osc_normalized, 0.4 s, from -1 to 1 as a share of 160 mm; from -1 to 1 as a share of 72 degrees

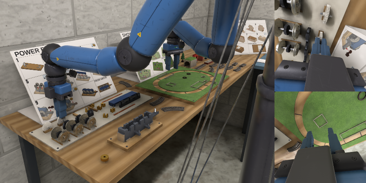R 305 -400 117, 0 0 -100, -64 -77 0, 40. L 588 142 51, 0 0 -100, 97 -24 0, 5. Base. Camera 33 772 460, 34 -86 -37, -93 -37 0

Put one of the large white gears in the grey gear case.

[0.000, 0.000, 0.000, 0.000, 0.000, 0.000, 0.16, -0.066, -0.003, 0.390, 0.000, 0.000, 0.000, 1.00, 0.000, 0.000, 0.000]
